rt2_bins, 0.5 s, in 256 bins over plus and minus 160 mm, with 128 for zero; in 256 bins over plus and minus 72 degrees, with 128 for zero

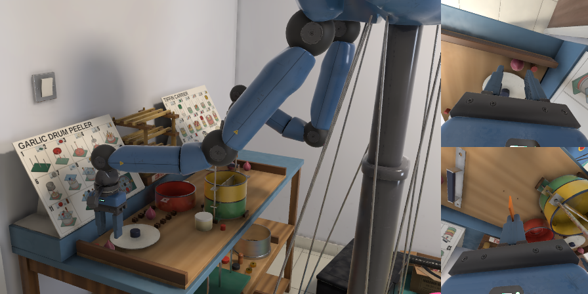R 468 -209 967, 16 7 -98, -64 76 -5, 2. L 575 377 869, -1 0 -100, 100 6 -1, 45. Base. Camera -167 1253 1480, 40 -87 -30, -91 -42 3

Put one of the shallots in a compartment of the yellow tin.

0 114 214 144 131 130 86 255 135 128 122 128 128 123 132 128 128 128
